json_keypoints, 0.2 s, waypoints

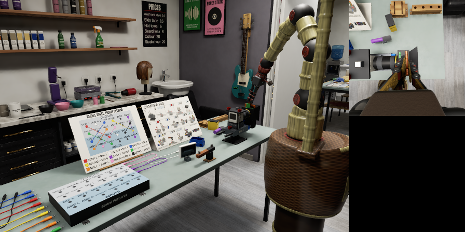R 460 -341 252, 33 -3 -94, -10 -100 0, 5. Base. Camera -240 1340 629, 61 -74 -27, -77 -64 -1
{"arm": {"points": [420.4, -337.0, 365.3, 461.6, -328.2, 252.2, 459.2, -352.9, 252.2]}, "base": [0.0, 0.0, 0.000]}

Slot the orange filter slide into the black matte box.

{"arm": {"points": [420.2, -336.8, 350.6, 460.8, -330.2, 237.5, 458.9, -350.1, 237.4]}, "base": [0.0, 0.1, 0.000]}
